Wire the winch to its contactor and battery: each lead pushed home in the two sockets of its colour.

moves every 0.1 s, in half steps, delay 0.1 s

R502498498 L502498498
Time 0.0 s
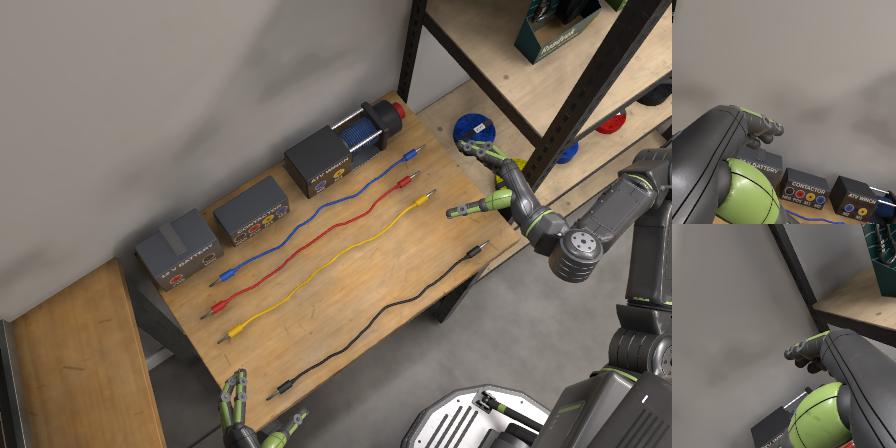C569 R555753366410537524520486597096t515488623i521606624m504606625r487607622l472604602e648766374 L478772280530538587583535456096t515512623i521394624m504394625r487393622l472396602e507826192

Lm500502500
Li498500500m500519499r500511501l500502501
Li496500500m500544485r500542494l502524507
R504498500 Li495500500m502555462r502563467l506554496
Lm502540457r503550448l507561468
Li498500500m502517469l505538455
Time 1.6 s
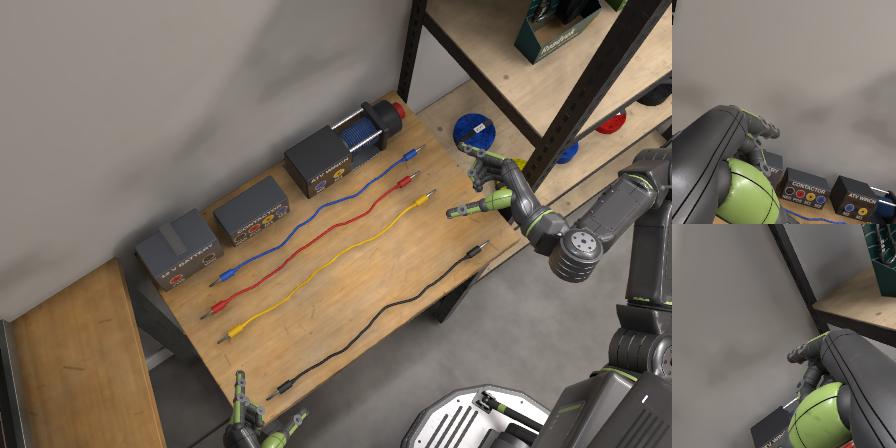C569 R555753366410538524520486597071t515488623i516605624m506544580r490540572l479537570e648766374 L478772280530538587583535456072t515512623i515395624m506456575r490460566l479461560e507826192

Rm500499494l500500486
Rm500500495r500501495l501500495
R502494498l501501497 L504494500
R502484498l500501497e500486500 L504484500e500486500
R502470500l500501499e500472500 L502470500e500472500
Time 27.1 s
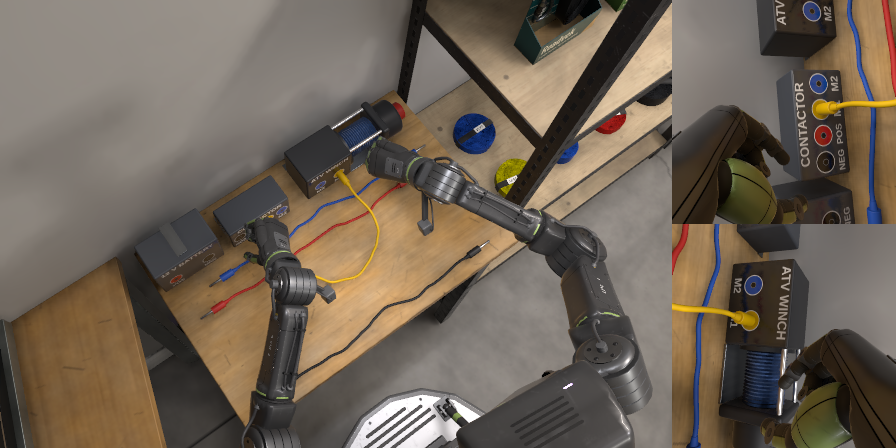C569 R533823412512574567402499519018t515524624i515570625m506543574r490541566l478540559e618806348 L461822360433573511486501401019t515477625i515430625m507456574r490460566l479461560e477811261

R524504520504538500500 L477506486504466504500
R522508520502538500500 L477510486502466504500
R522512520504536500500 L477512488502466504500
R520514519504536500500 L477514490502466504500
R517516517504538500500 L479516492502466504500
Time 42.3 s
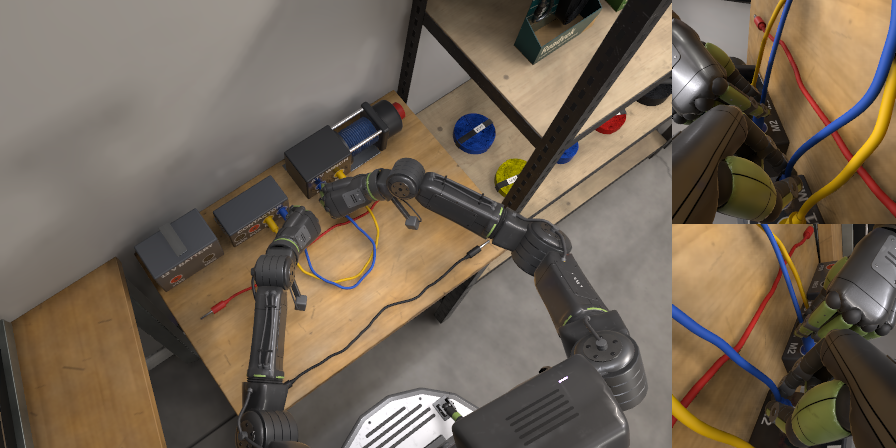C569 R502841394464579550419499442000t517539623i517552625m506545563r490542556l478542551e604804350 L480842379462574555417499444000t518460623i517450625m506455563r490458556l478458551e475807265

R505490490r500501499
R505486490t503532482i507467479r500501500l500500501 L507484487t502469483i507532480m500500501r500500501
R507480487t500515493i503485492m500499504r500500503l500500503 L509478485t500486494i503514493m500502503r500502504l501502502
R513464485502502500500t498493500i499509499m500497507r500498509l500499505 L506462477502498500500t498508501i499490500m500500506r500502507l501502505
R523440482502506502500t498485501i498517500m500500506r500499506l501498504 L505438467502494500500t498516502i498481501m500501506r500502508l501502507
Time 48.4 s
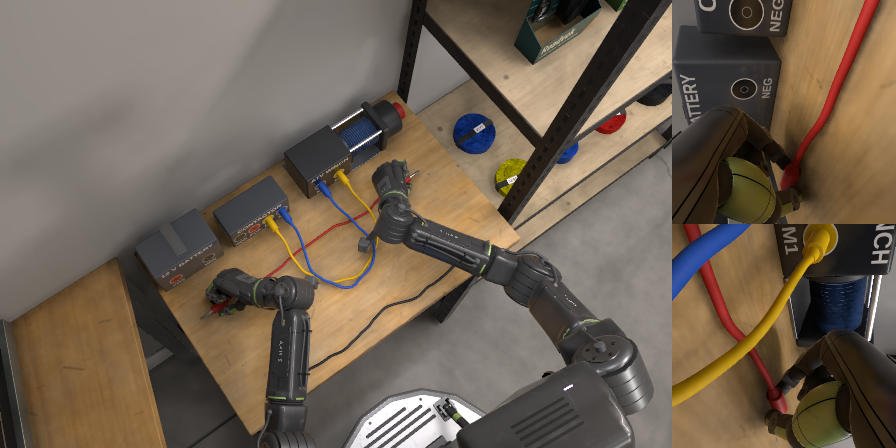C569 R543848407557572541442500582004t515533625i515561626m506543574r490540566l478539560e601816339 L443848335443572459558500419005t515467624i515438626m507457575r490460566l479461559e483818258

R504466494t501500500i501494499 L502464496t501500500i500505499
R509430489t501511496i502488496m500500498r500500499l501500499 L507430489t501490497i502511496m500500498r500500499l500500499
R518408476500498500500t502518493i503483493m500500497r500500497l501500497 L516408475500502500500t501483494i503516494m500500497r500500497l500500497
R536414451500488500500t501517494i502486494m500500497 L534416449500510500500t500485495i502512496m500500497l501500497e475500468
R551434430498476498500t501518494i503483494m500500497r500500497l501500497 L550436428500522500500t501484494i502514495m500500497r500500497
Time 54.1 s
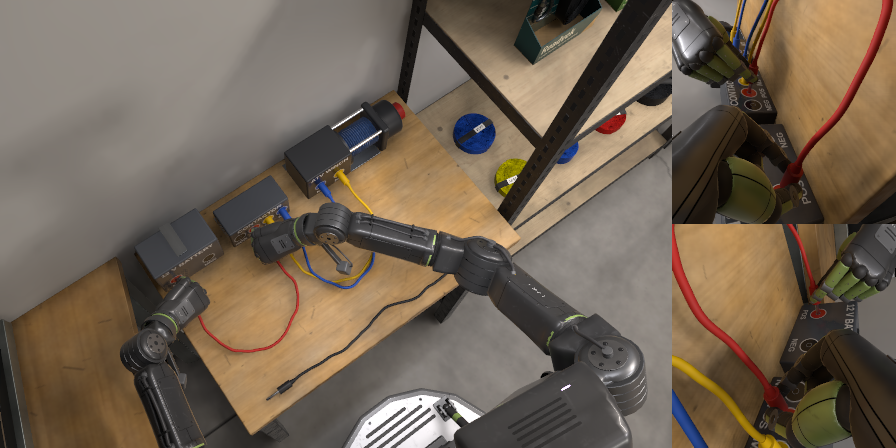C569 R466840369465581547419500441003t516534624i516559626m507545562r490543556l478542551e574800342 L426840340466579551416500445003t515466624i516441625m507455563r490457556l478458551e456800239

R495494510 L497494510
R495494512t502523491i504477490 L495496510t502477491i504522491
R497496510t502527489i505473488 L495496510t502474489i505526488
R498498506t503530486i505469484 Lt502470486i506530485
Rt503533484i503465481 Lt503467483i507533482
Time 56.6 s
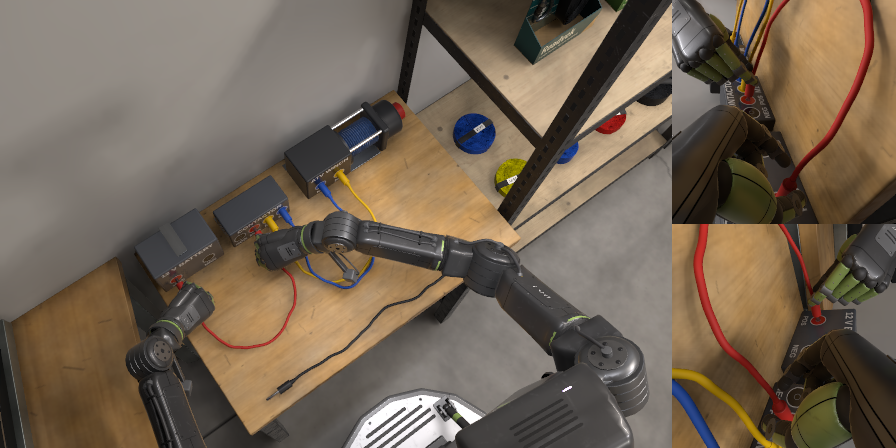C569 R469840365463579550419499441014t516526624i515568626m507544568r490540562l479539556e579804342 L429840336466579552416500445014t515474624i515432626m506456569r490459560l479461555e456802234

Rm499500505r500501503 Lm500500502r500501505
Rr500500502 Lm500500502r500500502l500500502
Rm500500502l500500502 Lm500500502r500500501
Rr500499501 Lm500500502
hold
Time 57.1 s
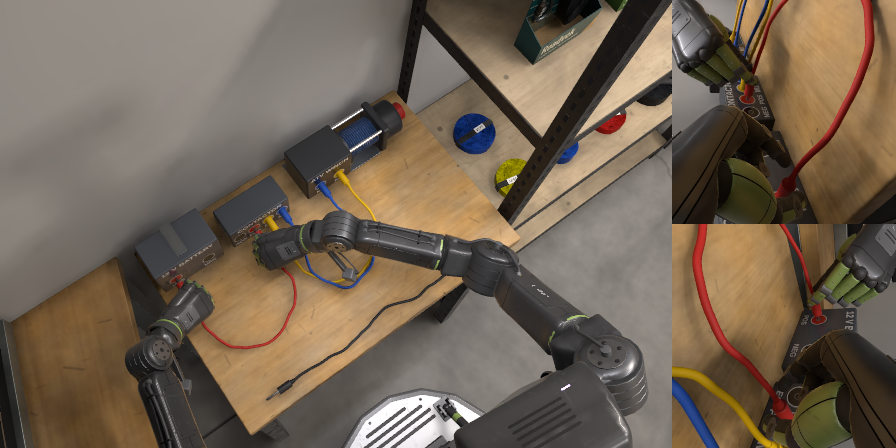C569 R469840366463579550419499441013t515527625i515567625m507543574r490540566l478539559e579804342 L428840336466579551416500445015t515474624i515433626m506456573r490460566l479461559e456802234

Rr500500501 Lm500500501
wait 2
Rt500506500i500495500 L502498500t500497501i500506500
R502500500 L500500500
Rt500506500i500495500 Lt500496500i500506499
Rt500506500i500494500 Lt500495500i501506500
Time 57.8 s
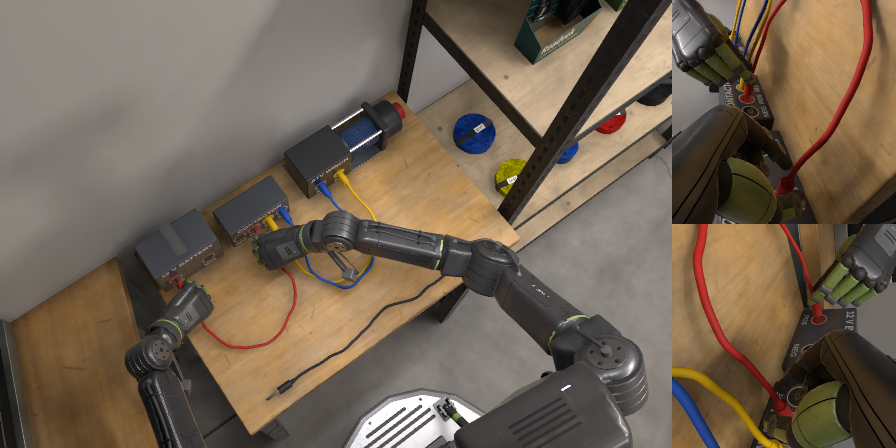C569 R469841366463579550419499441005t515533625i515562626m507543574r490540566l478539560e578804342 L428840337466579551416500445009t515471625i516438626m506456574r490460566l479461559e456802234

Rt500505500i501495500 L502498500t499495500i500505500
R502498500t500506500i501494500 L502498502t499496500i500505500
R498498504t500506500i501494500 L498496504t500495500i501506500
R497498508t500502499i500498499 L497496508t500495500i500502500
R495498512t501520493i503481493m500500498r500500498l501500499 L495498510t500499499i500503499
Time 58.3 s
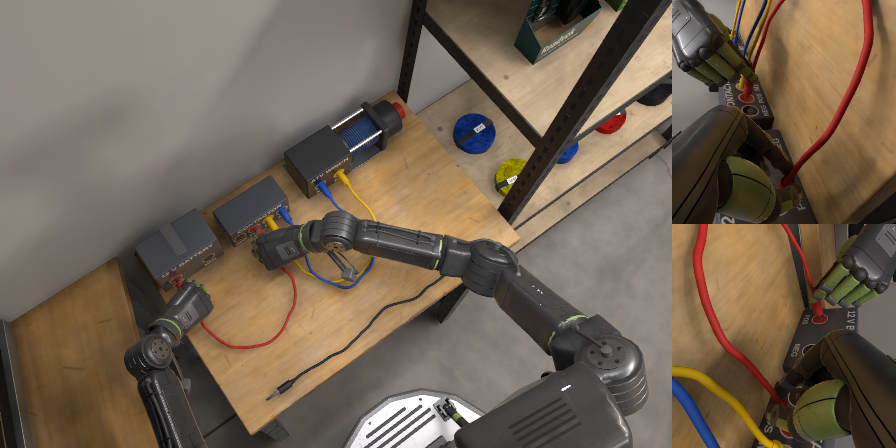C569 R468841366463579549419499441000t516538626i516557627m507543574r490540566l478539560e577803342 L428840337466579551416500445000t515465625i516444627m506456574r490460566l479461559e456802236

R491498517t503534483i506467483m500500497r500500497l501500497 L491498515500498500500t501484494i503517492m500500499r500500499l500500499
R489498519t505543475i509458474m500500497r500500497 L487498519t502470486i506531483m500500497r500500497l501500497
R488496523m500500497r500500497l501500497 L486498521t503461478i508538475
R486496527m500500497r500500497 L484498521t503462479m500500497r500500497l501499497
R484498529t503541476m500500497r500500497l500500498 L484498523m500500497r500500497
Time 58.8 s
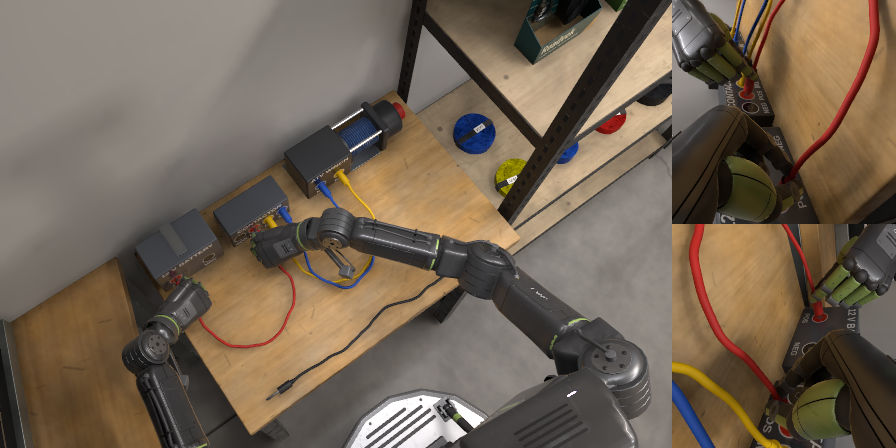C569 R467841368463579549420500440000t518541624i517555626m507543570r490540562l479539556e574801341 L427840339466579551417500445000t517462623i517446625m506456571r490460563l479461557e457801240

R486496525m500500497r500500497l500500498 L486498521m500500497l500500498
R490494521 L487496517i507538476m500500497r500500497l500500498
Rm500500497r500501497l500501498
Lt503463479m500500497r500499497l500499498
R495494512m500500497l500501498 L493498511
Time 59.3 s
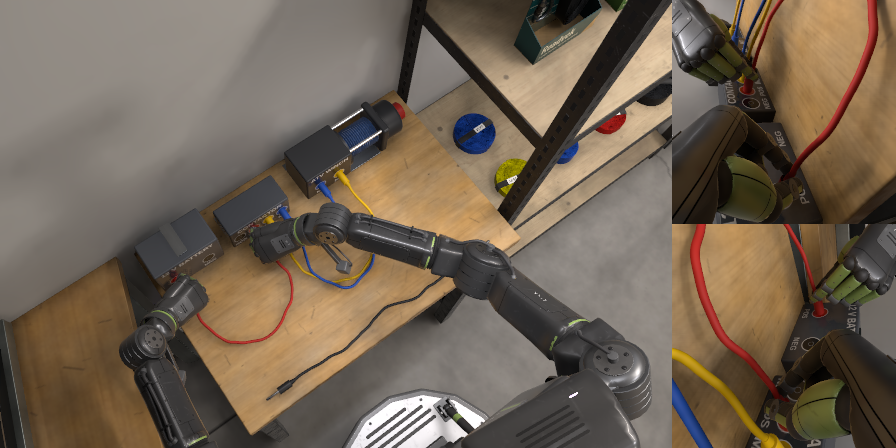C569 R466841369463580548420500440000t518541624i517555626m507544566r491540558l479540553e572800341 L426840341467580550416500445000t518461623i517446625m506456567r490460559l479460554e457800243

R500494504 L498496502i507539475m500500497r500499498l500499498
R506494498502502502500m500501498r499501499l500501499 L506496494
R511494491 L509496489
R511494491m500501499l500501499 L509494489500500500500i508539475m500499499r499499499
R509492491r500502499 Lt503471485i507533481m500499499l500499499
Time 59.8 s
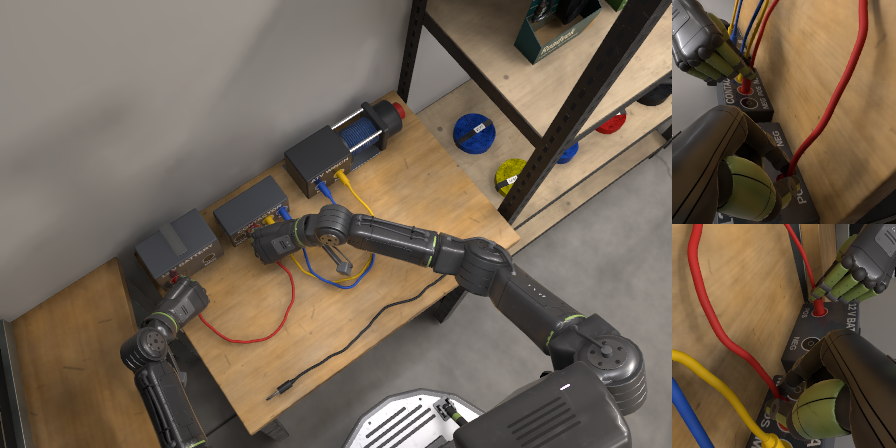C569 R467841369463579550419500441000t518541624i516556626m507545563r490542557l478542551e576802342 L426841340466579551417500445000t517459623i517447625m507456563r490459557l478459551e456801238

Lt504467482i508536477r500499499
Lt504465480i508538475r500498499
Rt503539477i509460475 Lt504465480i508537476r500499500
R509486491t501528485i506471484m500500502r500499502l500499501 L509484491t502476488i505527485m500500502r500500502l501501502
R513478489t498503497i501494496m500499507r500499504l501498505 L513474487t500499498i501503497m500501504r500502506l501501503
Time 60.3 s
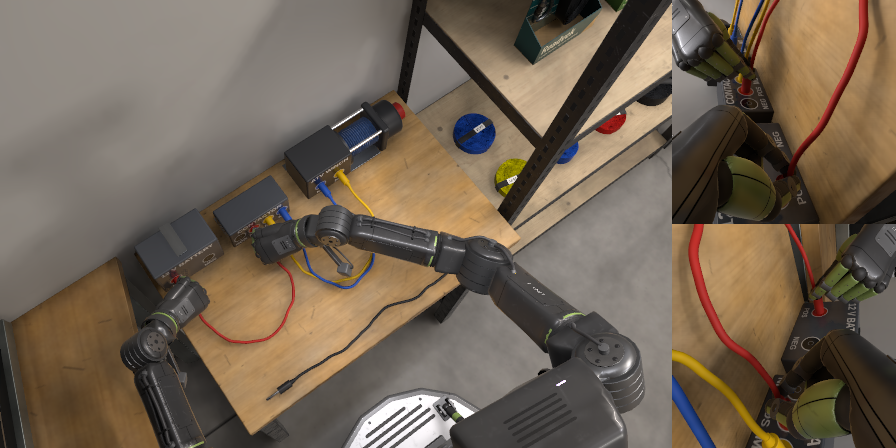C569 R467841369464579550419500441000t518541624i516556626m507545563r490543556l478542551e577803342 L426841340466579551417500445000t517460623i517447625m507455563r490457556l478458551e456801238

R529458484500502500500t497485500i499512500m500500507r500497507l501498506 L523454480502498500500t498515501i498486500m500503508l501503506
R546436478500506502500t499481500i499514499m499499508r500498507 L534436469502494502500t499517501i498483500m500501508r500502507l501502506
R567436483502520502500t499482501i499513500r500499505 L543436462500480502500t499516501i498484500m500500506r500501505
R573456490500532500500t500492500i500506500m500499504r500500502l500500502 L546458468498468500500t500507501i499494500m500499503r500501503l500500503
R574468498500536498500t500499500m500500502r500500502 L542470475500464500500t500501500m500500502r500500502
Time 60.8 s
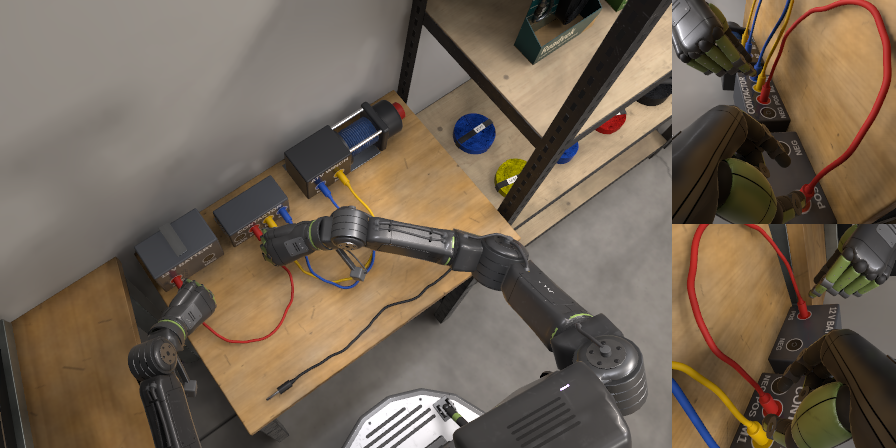C569 R478829365468578554414500449018t515524624i515571625m506543573r490540565l479540557e588805345 L433829333460579547423499436019t515477624i515429625m507457573r490460565l479461558e454800225

R574476500500538498500i500499500l500500502 L542476477500462500500
R582480498500540498500 L548478472500460500500t500499500
R590480495502540500500 L554478468500460502500
R596482496502540500500l500499501 L555480464500462502500
R600484498502540498500 L555484464502462502500
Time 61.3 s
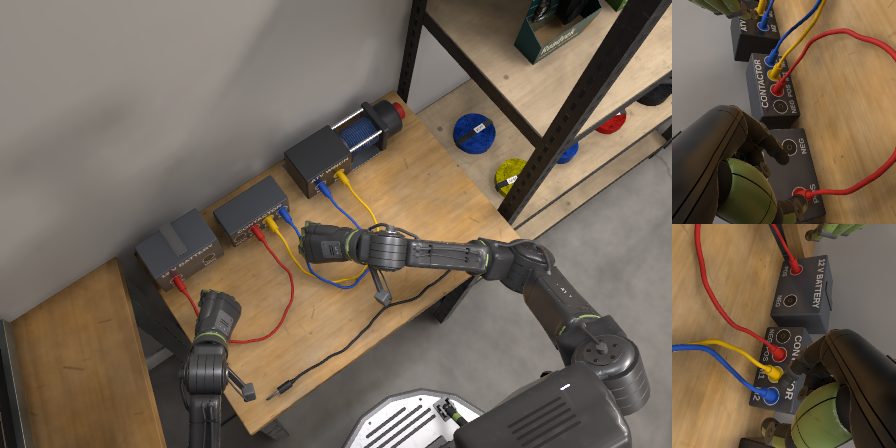C569 R501823365489578562401500483018t515524624i515571625m506543574r490540566l478540559e601811344 L445823325445578530451498413019t515477624i515429625m507457574r490460566l479461559e456804218

R602490500502538498500 L553488466502460502500
R602494500500538498500 L552492468500460502500
R602498502500540498500l501500500 L552496468498460502500
R600500502502540498500 L551498466500460502500
R600502502502540498500 L551500466500460502500
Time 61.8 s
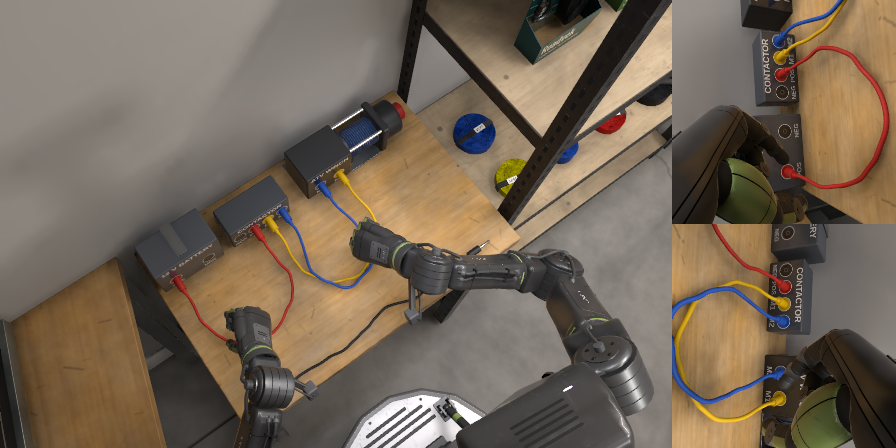C569 R529821365513577562402500520018t515524624i515570625m506543574r490540566l479539560e616815340 L458821314437577508486499401019t515477624i515429625m507457574r490460566l479461559e464813222

R598506500502540498500 L552502468500460502500
R594510501500540498500 L550506470500460502500
R591512503500538498500 L546510470498462502500
R585514503502538496500 L540514473498462500500
R576516502502540496500 L538516477500462502500e553530536
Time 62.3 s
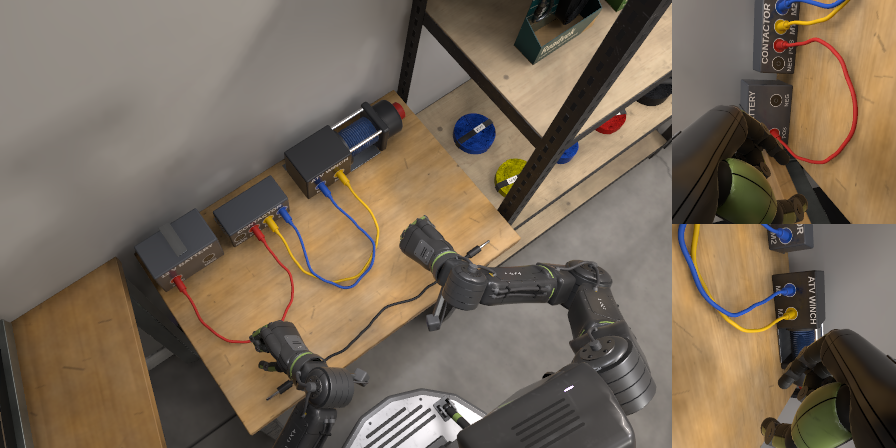C569 R556824365534577554416500554018t515524624i515570625m506543574r490540566l479539560e629817335 L471823305437576485522500403019t515477624i515429625m507457574r490460566l479461559e476822232

R568518503502540498500 L534518479500462502500e599552528
R562522503502538498500e525502486 L528522480498462502500e628558516
R556530502500532498500 L526530480498466502500e605540504
R548536502500526500500 L523534482500472502500e566520495
R530530500500516500500 L513530489500484502500e533510491
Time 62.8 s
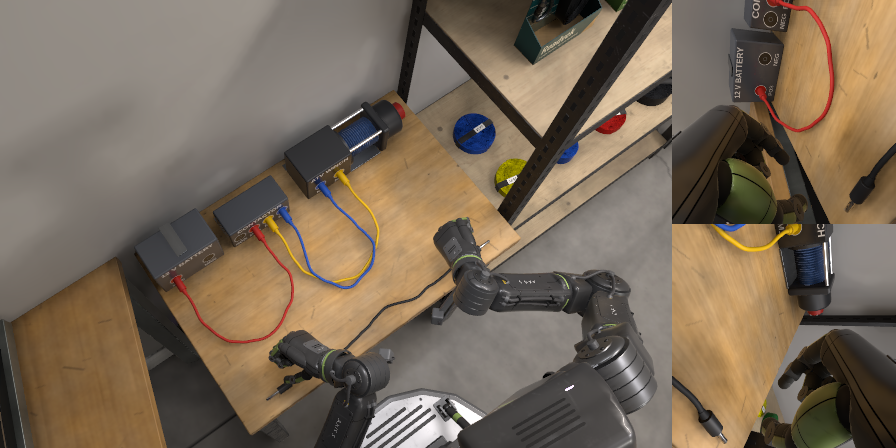C569 R575832366552576539440500580018t515524624i515570625m506543574r490540566l479539560e637818330 L481831298446576463556500417019t515477624i515429625m507457574r490460566l479461559e500833235

R510518497 L504520494
R500508498 L500510496
hold
hold
hold
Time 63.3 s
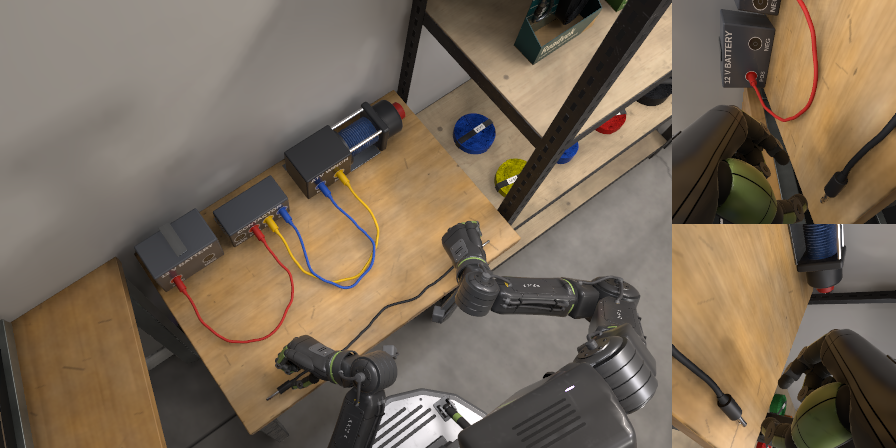C569 R577835366553576538442500581018t515524624i515570625m506543574r490540566l479539560e638818329 L482834298446575462557500418019t515477624i515429625m507457574r490460566l479461559e502834233

hold
L498498498
R496498496
L498500496
R498498496
hold
L500498498
Rt500502500i500497500 Lt500497500i500503500
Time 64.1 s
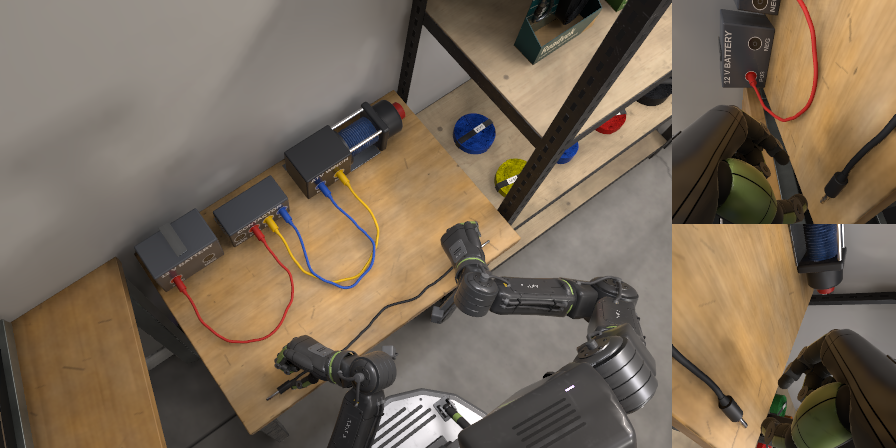C569 R576835366553576538442500581018t515524624i515570625m506543574r490540566l479539560e638818329 L481834298446575462557500418019t515477624i515429625m507457574r490460566l479461559e502834233

R506508496t501508499i501492499m500500499r500500499l500500499 L497508492t500492499i501507499m500500499r500500499
R510522495t500502500i500498500m500501500r499500500 L495522486t500498500i500502500m500499500
R516538495502502498500t501511497i501489497m500500499r500500499 L492540481t501488497i502511497m500500499l500500499
R517548493t499497501i499502501m500500501r500500501 L492550477t500502501i500498501m499500501l500501500
R513546493l500500501 L495548482500500498500
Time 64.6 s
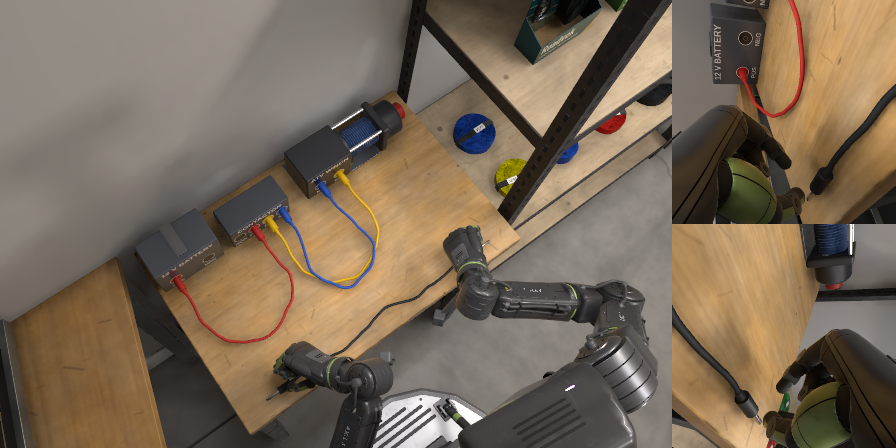C569 R579844365554575538442500582009t515530623i516564625m506543574r490540566l479539559e642818325 L480844294446575462557500418008t515469624i516436625m506457574r490460566l479461559e502835225

R508534495 L495538490r500500501l500500501
R502522498 L498524494t500503500i499498500
R500512500 L500512498e513504491
hold
Rt501500500 L500502498
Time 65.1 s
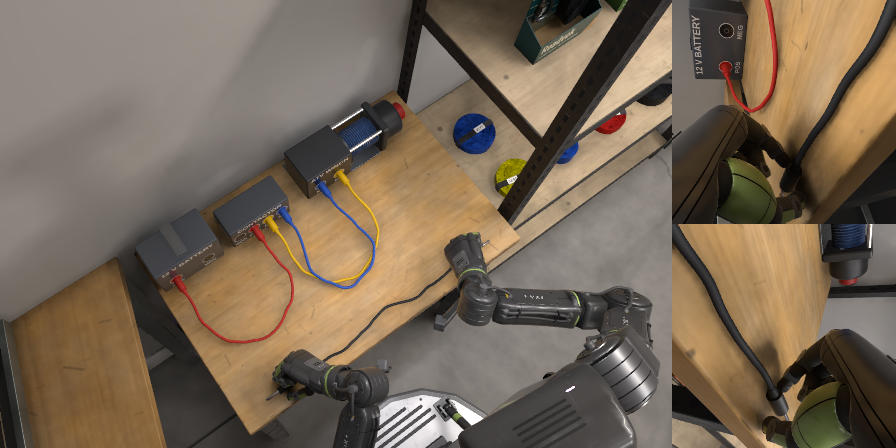C569 R580848365554575538443499582014t514526624i515567626m506543575r490540567l478539560e644819323 L479848293446576462558500418015t514474624i515433625m506457574r490460566l478461560e504835221

Ri500502500
hold
Rt501506500i500495500 Lt501496500i500504500
hold
Rt501506500i501494500 Lt501495500
R500502498t501505500i501492500 Lt501496500i501505500
Rt501505500 Lt501496500i501506500
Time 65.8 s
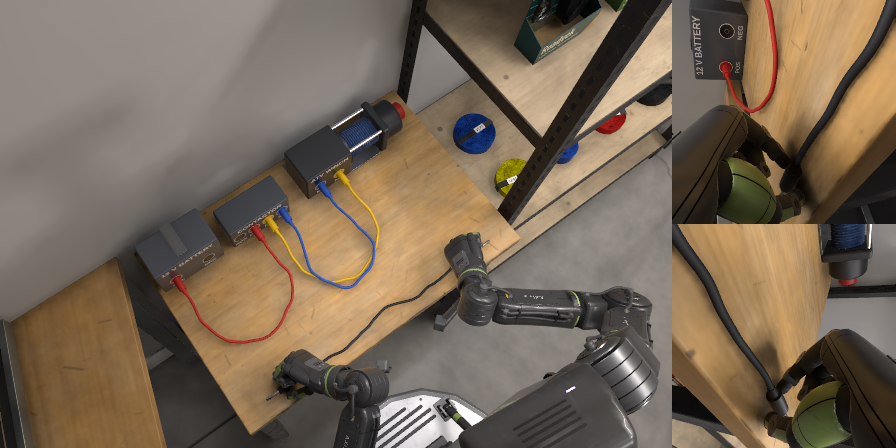C569 R580848365554575539442499582007t514532625i515564626m506543575r490540567l478539560e644819323 L479848293446576462557500418010t514470624i515434626m506457574r490460566l478461560e504835221

Rt500505500i501491499 Lt501496500
R502500496498500500500t500503500i501489499 L500500496t501496500i501507499
R502488496498496500500t501509497i502485496m500500499r500500499l500500499 L500488496500502498500t500496500i501508499
R500470496498490500500t503520492i505476490m500500497r500500497l501500497 L500470496502508498500t500496500i501505499
R494446500498478500500t503525490i504477489 L498446502504522498500t501491497i502509497m500500499r500500499l500500499e498498494
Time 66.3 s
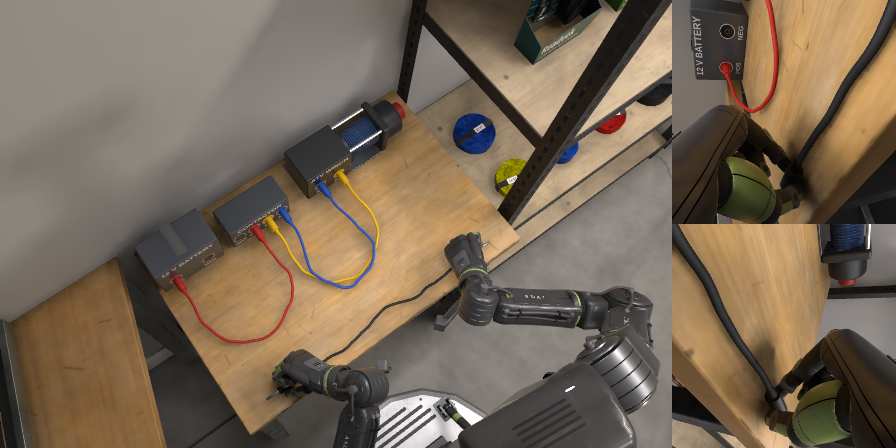C569 R580845365552576540440500580003t515532625i519557627m506544573r490540565l479539559e645817324 L479845293446576464555500417004t515467625i516439626m506457574r490460566l478461560e503835221

R486426503498462502500t502518494i499487494m500500497r500500497l501501497 L492426507506538498500t502482493i503517493m501500497r500500497l501500497e491498491
R466414507498452502500t505514496i493487494m500500497r500500497l501501497 L483414517506548498500t501487495i501513495e464492499
R442410509498448502500t509515495i496482492m500500497r500500497 L474412530506550498500t501487495i501513495m500500497r500500497l501499497e439482515
R419418512498448502500t508514495i501483493m500500497r500500497l500500498 L465420545508550497500t502484494i503516494m500500497r500500497l501500497e432476525
R405430514498450502500t505519494i503481493m500500497r500500497l500500498 L460432553508550497500t502481493i503518493m500500497r500500497l500500498
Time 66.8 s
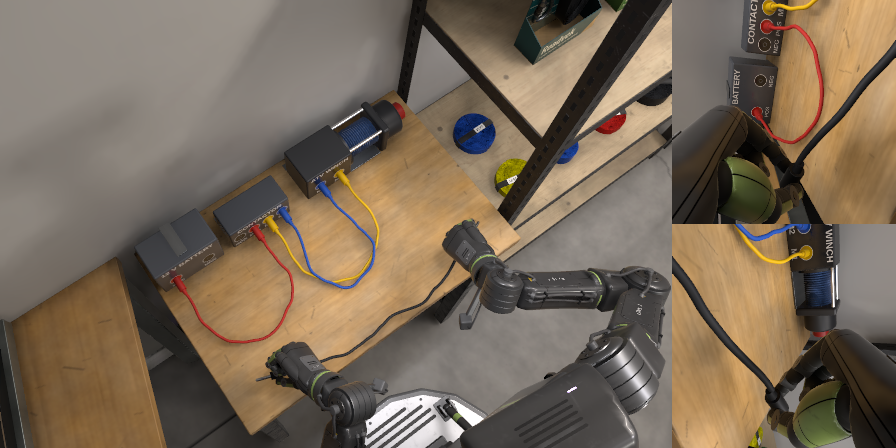C569 R567824368530577556412500547003t517533625i516558626m506544569r490540561l479540555e646807336 L474824302439579494516504401003t515466624i516440625m506457570r490460562l479460556e492832223

R394446508498452502500t502523492i504480492m500500497l500500498 L458448555506548498500t503478492i504521492m500500497r500500497l500500498
R388460503498454502500t501525490i504477491m500500497r500501497l500501498 L460462553506544496500t503476490i505523490m500500497r500500497l500500498
R383474495498458504500t502527488i505474488m500500497 L464476551506542496500t503473488i504526488m500500497l500499498
R381486489498460504500t502529487i503470486l500501499 L466488547506540498500m500500497r500499498l500499498
R380494483498462502500m500501498r500501499l500501499 L467496545508538497500t503474489m500500497
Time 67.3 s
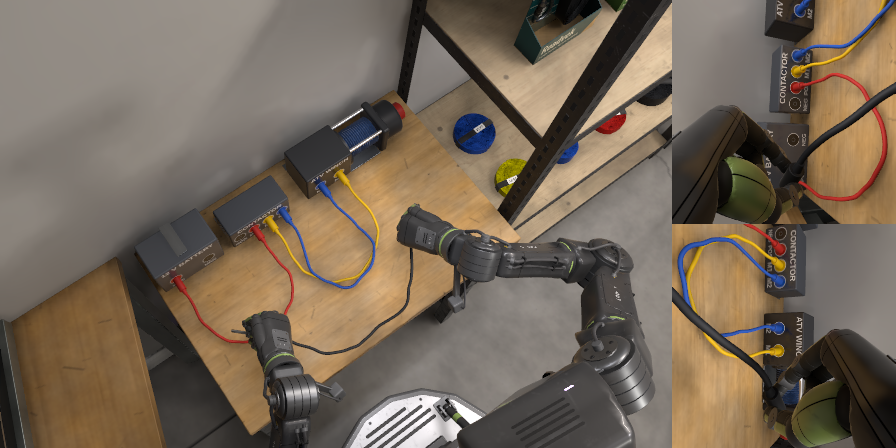C569 R538815369506578562401499511002t517535624i516559626m506544564r490541557l479541552e625807345 L464815316443580520478509403002t515465624i516441625m507456566r490460559l479460553e477824226

R380498481498464502500i506471486 L469500545506536496500i504526488r500499498l500499499
R380500479498464504500r499501499 L471500542506536496500
R380502479498464504500 L471500542506536498500t505474489m500499499r499499499l500499499
R382506477498464502500 L471506542506536498500e475478516
R384512477498460502500t503528488r500502499 L473512540506540496500e479480520
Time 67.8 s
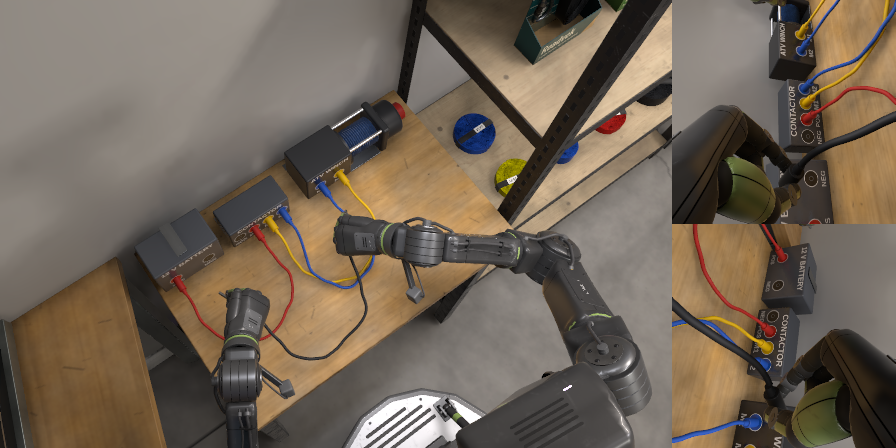C569 R501815364482579558404497473002t517535624i516559626m506545563r490542556l478542551e601806348 L455816331458580543444515418002t514465624i516441625m507456563r490459556l478458551e468817228

R389528473498456504500 L477526534506544496500r500498499
R395544470496454504500 L480542530506544498500
R409566467498462502500 L488562521506538498500
R423582466498474502500 L493574517506528500500
R440582473498486502500 L495574514504514500500t505476490i504523490
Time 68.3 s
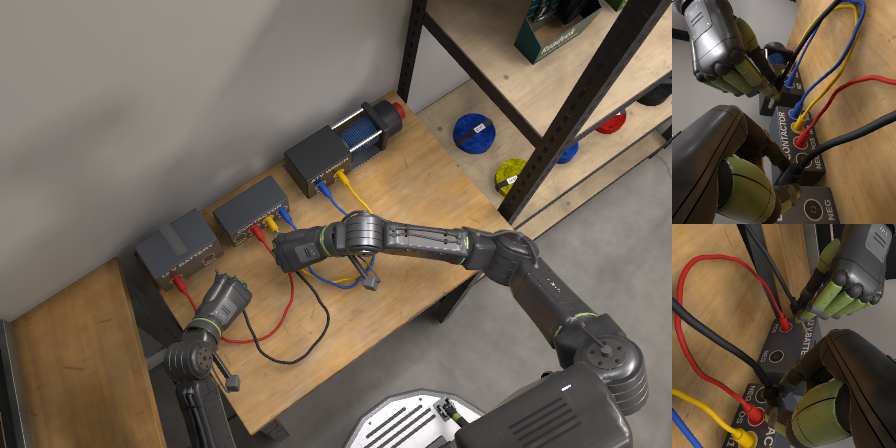C569 R473829356461580546420495441002t517535624i516559626m506545563r490543556l478542551e583804344 L450829339479578559420521444002t514465624i516441625m507455563r490457556l478458551e466814233

R457568483 L497560512t505484494i503515494m500499499
R475546492 L499538510t504489496i500511496
R490526497 L500520506i499512496
R500510500t502526489i505473488 L500506502
Rt500518494i503481493 Li502511496
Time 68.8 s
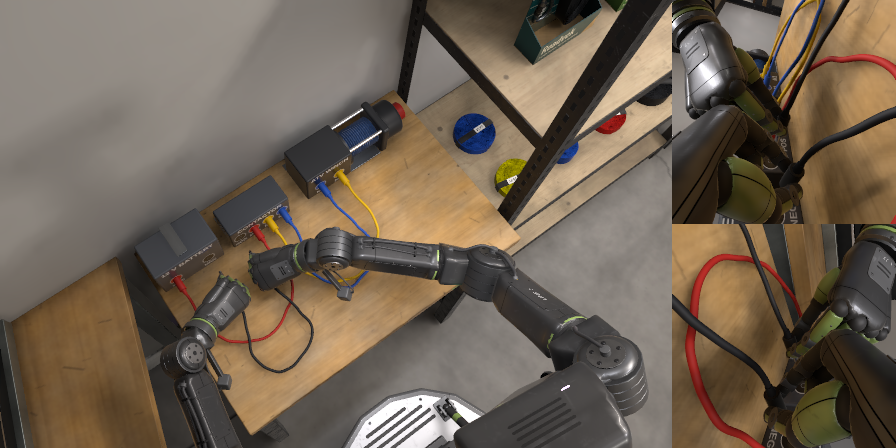C569 R465839354460580545421495439002t517535624i516559626m506545563r490543556l478542551e577806340 L449840342480578560419521445004t516466624i516440625m507454562r490457556l478458551e468816235

Rt500514495i502486495
hold
hold
hold
R504498500 L504496502
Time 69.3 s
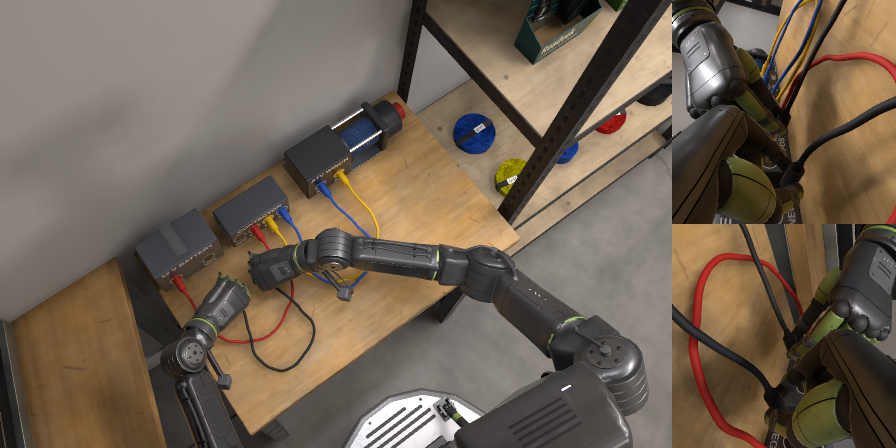C569 R465840354460580545421495439003t515534624i516559626m506545563r490543556l478542551e577806340 L449840342480578560419521445004t516466623i516440625m507454562r490457556l478458551e468816235

R506498502 L506496502
hold
hold
hold
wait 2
R500498502 L498496504
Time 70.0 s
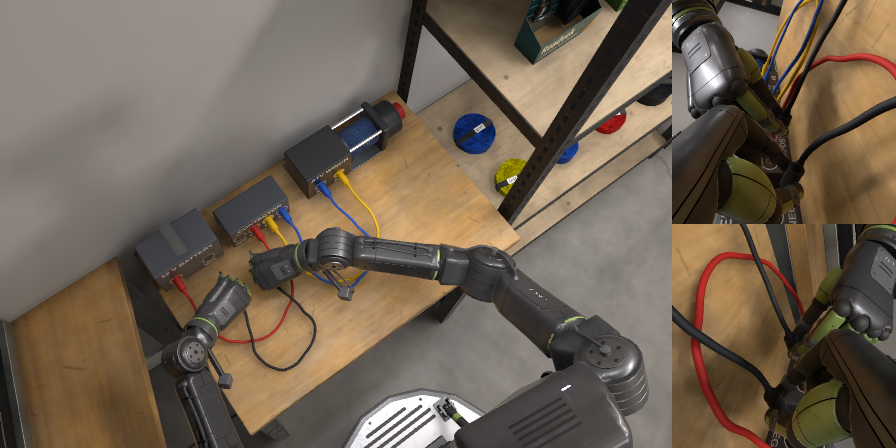C569 R466840354460580545421495439003t515534624i516559626m506545563r490543556l478542551e578806340 L449840342480578560419521445004t516466623i516440625m507454562r490457556l478458551e469816235

R496498506 L495496508
R493496513502502502500 L491498513
R489496517502504502500 L489498517498498500500
R487498519502504502500 L487496519498496498500
R487496519502504502500 L486496521498496498500
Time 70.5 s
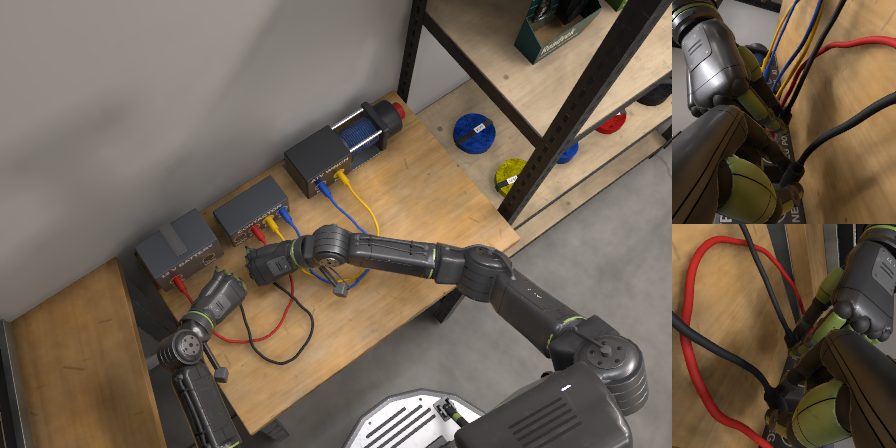C569 R463840358460579547420495441003t515534624i516559626m506545563r490543556l478542551e575804339 L446840346480578559420521444004t516466623i516440625m507454562r490457556l478458551e468814240

R489496519 L486498521
R489496517 L487496519
R493498513 L493496513
R497496508 L497496508
R500498504
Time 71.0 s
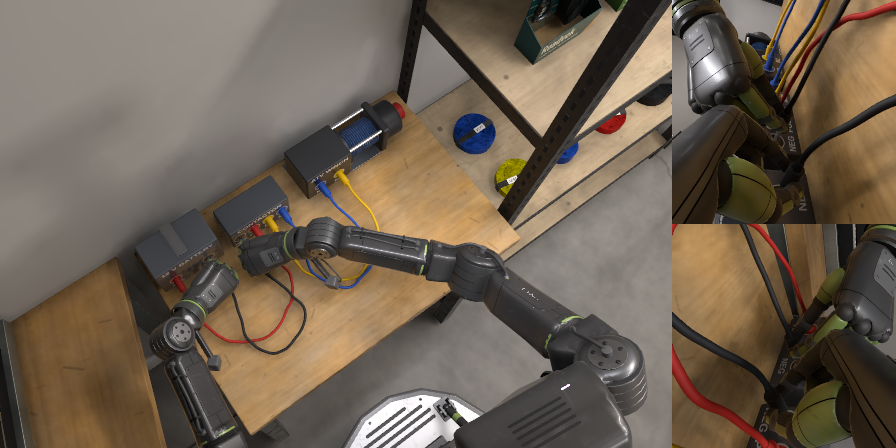C569 R460840362460578548419495441003t515534624i516559626m506545563r490543556l478542551e571802339 L442840351480579558420521443004t516466623i516440625m507454562r490457556l478458551e467811246

hold
hold
hold
R500496502t503520493i504481493 L498498504t501484494i502516494m500500501
R496496506t503521492i504480492 L497498508t502482494i503517494
R495496508 L497496508i503518494
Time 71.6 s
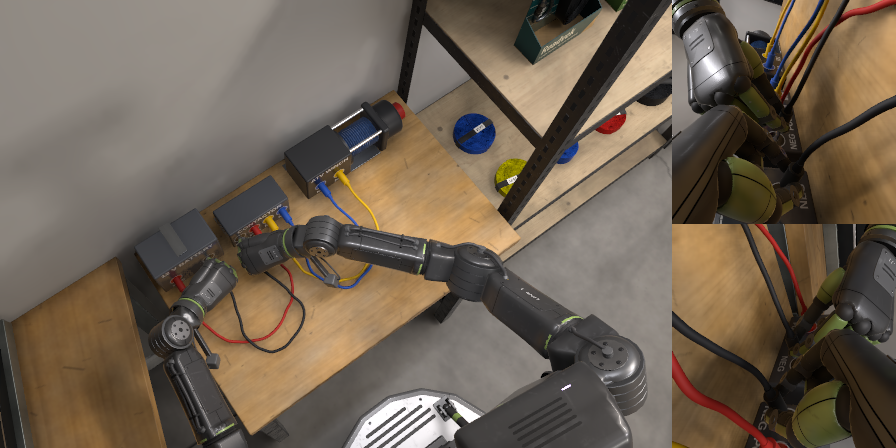C569 R459840364461578548419495441003t516534624i519559626m506545563r490543556l478542551e570801339 L442840352480579558420521443003t516465623i517440625m507455563r490457556l478458551e467811247

R495496508i501479491 L495496508
R495496508t502523491i501477490 L495494510t502480493i502520492
R497496508t502527489i503474488 L493496511t502476491i503523490
R499496508t503531486i506471486 Lt502472488i505527488
R498498506t503534483i504467482 Lt502469485i505530485
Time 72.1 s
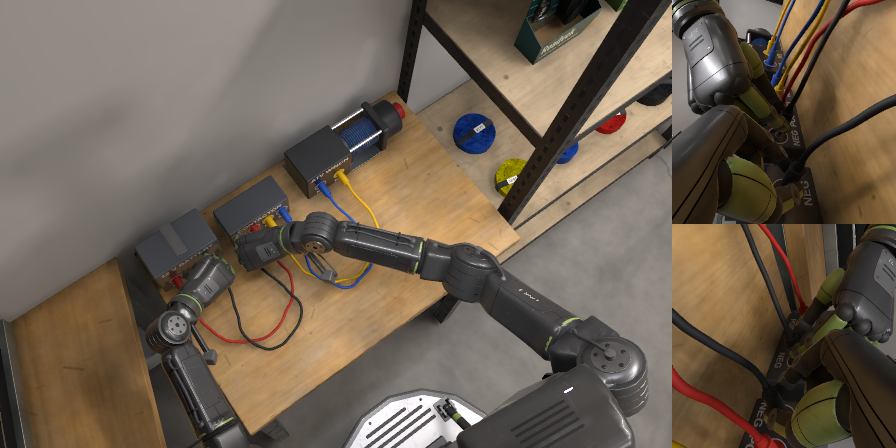C569 R458840365460579547419495441002t517534624i516558626m506545563r490543556l478542551e568799338 L440840353480579558420521443002t517465624i518440626m507454563r490457556l478458551e467809250

Rt504538481i507464480 Lt503466482i504534481
Rt505541478i509461477 Lt504463479i507537478
R502498500500500500500 L502496500t504463480
Lt504464480
hold
